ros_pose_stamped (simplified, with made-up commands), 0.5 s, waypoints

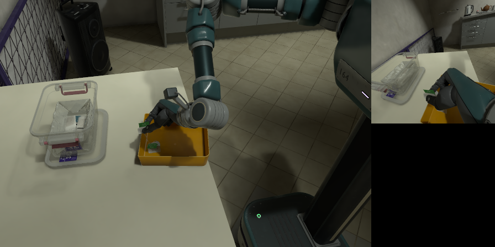R 570 -146 862, 74 -4 -67, -6 -100 0, 0, tips 17 33 125, 18 51 125, 6 44 66, -10 42 59, -22 41 53. Camera 574 444 1432, -14 -71 -69, -98 20 0
pose: {position: {x: 0.5697, y: -0.1456, z: 0.8618}, orientation: {x: 0.914, y: -0.027, z: 0.404, w: 0.010}}
gripper: {position: 0.0000}
thumb: {thumb_x: 0.0165, thumb_y: 0.0333, thumb_z: 0.1251}
index: {index_x: 0.0175, index_y: 0.0507, index_z: 0.1255}
middle: {middle_x: 0.0062, middle_y: 0.0441, middle_z: 0.0658}
ring: {ring_x: -0.0101, ring_y: 0.0419, ring_z: 0.0585}
little: {little_x: -0.0219, little_y: 0.0411, little_z: 0.0530}

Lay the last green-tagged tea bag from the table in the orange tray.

pose: {position: {x: 0.5269, y: -0.1872, z: 0.7856}, orientation: {x: 0.915, y: -0.034, z: 0.402, w: 0.015}}
thumb: {thumb_x: 0.0155, thumb_y: 0.0423, thumb_z: 0.1231}
index: {index_x: 0.0175, index_y: 0.0447, index_z: 0.1235}
middle: {middle_x: 0.0062, middle_y: 0.0437, middle_z: 0.0672}
ring: {ring_x: -0.0101, ring_y: 0.0415, ring_z: 0.0599}
little: {little_x: -0.0210, little_y: 0.0402, little_z: 0.0538}
